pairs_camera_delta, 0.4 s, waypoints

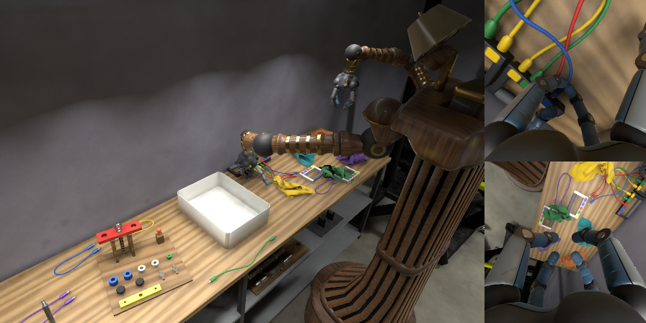R 545 -311 1795, -5 84 55, -41 -52 75, 44, tips 0 -32 178, 31 0 179, 0 31 178, -32 0 179. L 36 86 1995, 2 79 61, 75 39 -54, 163, tips 0 148 155, 9 2 178, 0 -34 132, -10 2 178. Base. Camera 1170, 5 -84 -54

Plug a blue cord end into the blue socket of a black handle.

R: position x=+0 y=+0 z=+0 grip=+1 thumb thumb_x=+0 thumb_y=+0 thumb_z=+0 index index_x=+0 index_y=+0 index_z=+0 middle middle_x=+0 middle_y=+0 middle_z=+0 ring ring_x=+0 ring_y=+0 ring_z=+0 | L: position x=-1 y=-1 z=+0 rotation rx=+0.1 ry=-0.1 rz=-0.1 grip=-1 thumb thumb_x=+0 thumb_y=+0 thumb_z=+0 index index_x=-16 index_y=-6 index_z=-11 middle middle_x=+0 middle_y=+0 middle_z=+0 ring ring_x=+16 ring_y=-4 ring_z=-11 | base forward=+0 left=+0 turn_left=+0.0
